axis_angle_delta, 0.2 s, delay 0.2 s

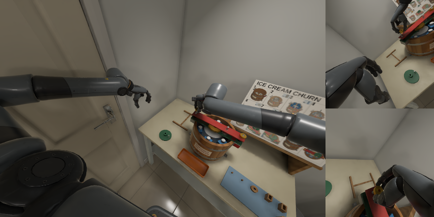R 675 30 279, 1 1 -100, 94 34 1, 22, tips 16 27 123, 25 65 125, 6 66 124, -13 42 57. L 544 342 323, 1 -1 -100, -92 38 -1, 56, tips 17 -10 124, 27 -83 125, 6 -83 125, -13 -40 67. Base. Camera 128 34 739, 68 29 -67, 39 -92 0

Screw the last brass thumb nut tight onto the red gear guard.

right position: 0.5 0.5 -0.6; rotation: -0.16 -0.34 -0.93 1.8; gripper: 0.8; thumb: 0.2 1.5 -0.4; index: -0.1 -0.9 -0.2; middle: 0.0 -0.6 -0.2; ring: 0.0 0.0 0.0
left position: -0.1 -0.1 0.0; gripper: 5.7; thumb: 0.0 0.0 0.0; index: 0.0 0.0 0.0; middle: 0.0 0.0 0.0; ring: 0.0 0.0 0.0
base: 0.0 0.0 0.0
